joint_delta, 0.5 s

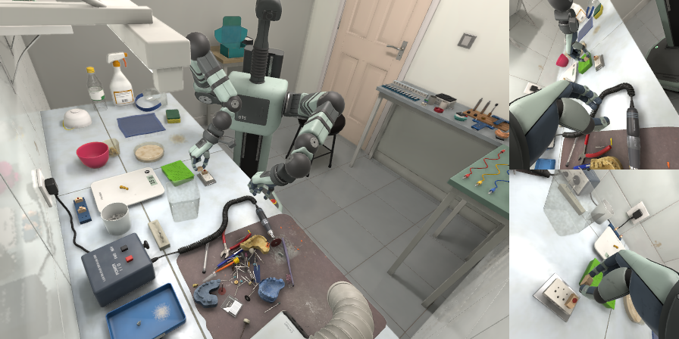R joints 145 1 48 127 65 -11 63, 422 -139 65, 1 -1 -100, 69 -72 1, 10, tips 13 24 104, 13 53 105, 6 38 52, -8 36 47. L joints 123 18 37 63 12 -75 -110, 554 113 115, 0 0 -100, 35 94 -1, 24, tips 12 -21 105, 20 -58 105, 5 -58 105, -8 -34 55. Torso joints 576. Base. Camera 1197 128 728, -78 -6 -62, -16 98 11

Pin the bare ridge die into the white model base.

R467460534516510506573490t501509497i502491498m500500500r500499501 L500500500500500500500499t500500500i500499500m500500500r500500500 B500500500
